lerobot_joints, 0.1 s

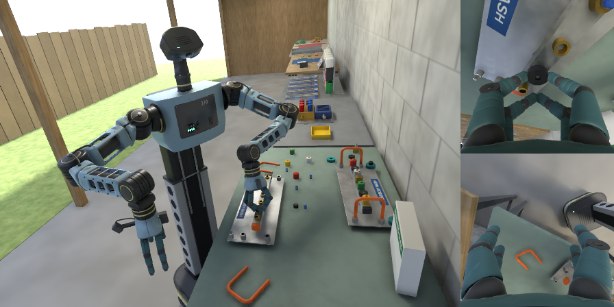R joints 52 74 -51 97 -99 93 44, 459 -417 1030, 0 1 -100, -91 42 0, 112, tips 18 -65 131, 19 65 131, -19 65 131, -19 -65 131. L joints 68 26 -93 107 -129 76 156, 437 10 929, 28 -11 -95, 35 94 0, 24, tips 18 21 130, 19 -20 130, -19 -6 125, -19 5 125. Torso joints 794. Base. Camera 1120 -601 1607, -73 54 -43, 63 76 -12
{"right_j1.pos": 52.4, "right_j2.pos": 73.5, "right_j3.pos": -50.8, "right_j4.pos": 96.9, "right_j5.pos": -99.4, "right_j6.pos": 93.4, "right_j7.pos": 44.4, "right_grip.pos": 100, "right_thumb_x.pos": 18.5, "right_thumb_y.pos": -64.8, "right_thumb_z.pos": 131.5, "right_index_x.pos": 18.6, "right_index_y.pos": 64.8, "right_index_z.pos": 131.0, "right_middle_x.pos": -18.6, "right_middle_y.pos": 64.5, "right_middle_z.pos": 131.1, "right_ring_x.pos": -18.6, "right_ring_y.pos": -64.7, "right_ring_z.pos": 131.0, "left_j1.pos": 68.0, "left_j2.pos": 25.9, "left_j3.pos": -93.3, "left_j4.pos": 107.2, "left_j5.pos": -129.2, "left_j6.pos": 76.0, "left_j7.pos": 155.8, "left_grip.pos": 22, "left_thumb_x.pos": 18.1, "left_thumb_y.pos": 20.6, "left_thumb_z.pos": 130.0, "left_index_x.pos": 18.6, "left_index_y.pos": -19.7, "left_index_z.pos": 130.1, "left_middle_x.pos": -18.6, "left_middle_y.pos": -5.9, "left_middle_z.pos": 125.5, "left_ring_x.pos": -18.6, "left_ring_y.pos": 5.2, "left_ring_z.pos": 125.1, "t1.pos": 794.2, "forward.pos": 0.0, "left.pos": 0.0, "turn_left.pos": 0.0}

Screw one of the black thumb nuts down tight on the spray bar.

{"right_j1.pos": 52.3, "right_j2.pos": 73.7, "right_j3.pos": -50.8, "right_j4.pos": 97.0, "right_j5.pos": -99.3, "right_j6.pos": 93.3, "right_j7.pos": 44.4, "right_grip.pos": 100, "right_thumb_x.pos": 18.5, "right_thumb_y.pos": -64.1, "right_thumb_z.pos": 131.0, "right_index_x.pos": 18.6, "right_index_y.pos": 64.2, "right_index_z.pos": 131.0, "right_middle_x.pos": -18.6, "right_middle_y.pos": 64.6, "right_middle_z.pos": 130.7, "right_ring_x.pos": -18.6, "right_ring_y.pos": -64.8, "right_ring_z.pos": 130.9, "left_j1.pos": 69.6, "left_j2.pos": 27.5, "left_j3.pos": -94.9, "left_j4.pos": 107.8, "left_j5.pos": -126.5, "left_j6.pos": 71.5, "left_j7.pos": 145.7, "left_grip.pos": 8, "left_thumb_x.pos": 19.1, "left_thumb_y.pos": -0.1, "left_thumb_z.pos": 122.2, "left_index_x.pos": 18.6, "left_index_y.pos": 9.3, "left_index_z.pos": 117.1, "left_middle_x.pos": -18.6, "left_middle_y.pos": 7.8, "left_middle_z.pos": 118.5, "left_ring_x.pos": -18.6, "left_ring_y.pos": -8.6, "left_ring_z.pos": 118.2, "t1.pos": 794.2, "forward.pos": 0.0, "left.pos": -0.1, "turn_left.pos": 0.0}
